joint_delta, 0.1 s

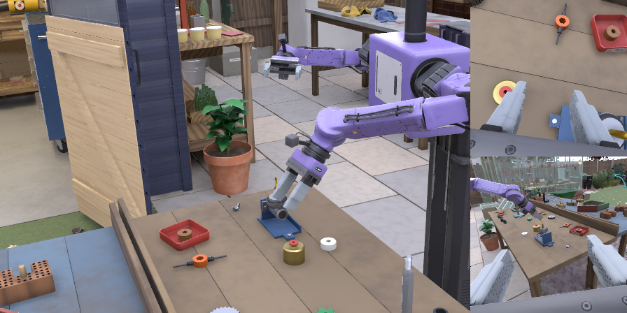R joints 131 116 52 128 -8 -65 117, 397 -253 1060, 33 94 -7, 94 -32 11, 94. L joints 143 78 27 121 39 64 49, 539 381 907, 62 14 -78, 22 -97 1, 56. Torso joints 689. Camera 822 1690 1543, -12 -93 -36, -99 15 -6

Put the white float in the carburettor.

R500500500500500501500500 L535717498593347684381500
